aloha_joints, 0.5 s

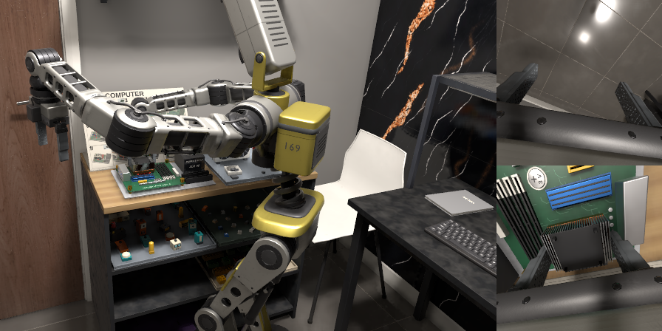R joints 79 13 -92 56 84 -81 84, 556 -84 66, -1 0 -100, 63 77 0, 79. L joints 122 68 -102 81 -81 109 -98, 432 444 332, 0 0 -100, -92 38 0, 110. Torso joints 406. Base. Camera -400 1227 798, 34 -84 -41, -91 -40 7
[2.127, 1.182, -1.788, 1.421, -1.407, 1.898, -1.718, 1.00, 1.383, 0.220, -1.604, 0.978, 1.464, -1.412, 1.458, 0.72, 0.406, 0.000, 0.000, 0.000]

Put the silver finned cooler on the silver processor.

[2.124, 1.177, -1.789, 1.414, -1.407, 1.896, -1.721, 1.00, 1.368, 0.205, -1.607, 0.947, 1.458, -1.401, 1.443, 0.63, 0.406, 0.000, 0.000, 0.000]
